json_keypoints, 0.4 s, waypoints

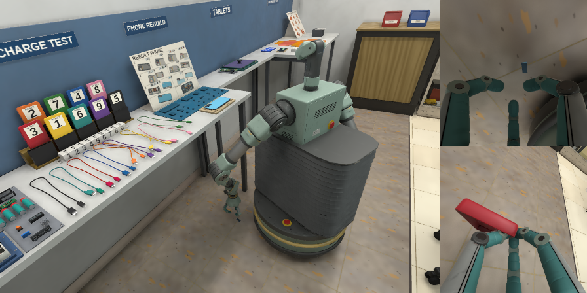R 99 -458 225, 20 -75 -63, -97 -25 0, 0, tips 0 -10 146, 5 3 145, -5 3 146. L 260 302 102, 0 0 -100, 45 -89 0, 36, tips 0 26 133, 23 -13 133, -22 -13 133. Base. Camera -630 904 1310, 72 -44 -54, -56 -82 -8
{"right": {"points": [75.2, -367.6, 300.5, 108.7, -455.4, 225.2, 89.3, -460.4, 225.2], "thumb": [0.0, -10.2, 145.9], "index": [5.1, 3.1, 145.4], "middle": [-4.9, 3.1, 146.1]}, "left": {"points": [260.5, 302.5, 221.9, 272.9, 277.2, 101.9, 247.5, 327.4, 101.9], "thumb": [0.0, 26.2, 133.0], "index": [22.6, -12.9, 132.9], "middle": [-22.5, -13.1, 132.6]}, "base": [0.0, 0.0, 0.000]}

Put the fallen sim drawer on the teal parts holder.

{"right": {"points": [75.1, -367.3, 300.7, 120.6, -452.1, 225.6, 77.5, -463.4, 225.4], "thumb": [0.0, 11.5, 132.1], "index": [-20.7, -11.9, 123.5], "middle": [22.0, -12.9, 123.1]}, "left": {"points": [260.3, 302.8, 222.1, 272.9, 277.1, 102.1, 247.3, 327.8, 102.0], "thumb": [0.0, 27.0, 132.5], "index": [23.0, -13.6, 132.8], "middle": [-22.4, -13.4, 132.5]}, "base": [13.4, -19.4, -0.074]}
